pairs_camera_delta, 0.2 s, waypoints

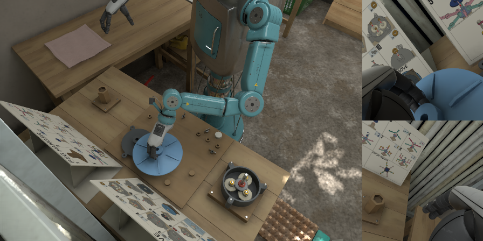R -266 -404 1104, -1 58 81, -88 38 -28, 96, tips 15 -12 123, 21 106 124, 4 106 125. L -96 113 1008, -3 60 80, 41 -72 56, 35, tips 15 -21 124, 21 -70 125, 4 -71 125. Camera 973, 1 -58 -81

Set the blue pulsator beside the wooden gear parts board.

R: position x=+0 y=+0 z=+0 rotation rx=+0.0 ry=+0.0 rz=+0.1 | L: position x=+37 y=+29 z=-9 rotation rx=+0.0 ry=-3.3 rz=-4.6 grip=-15 thumb thumb_x=+3 thumb_y=-27 thumb_z=-7 index index_x=-1 index_y=+17 index_z=-5 middle middle_x=+1 middle_y=+8 middle_z=-3
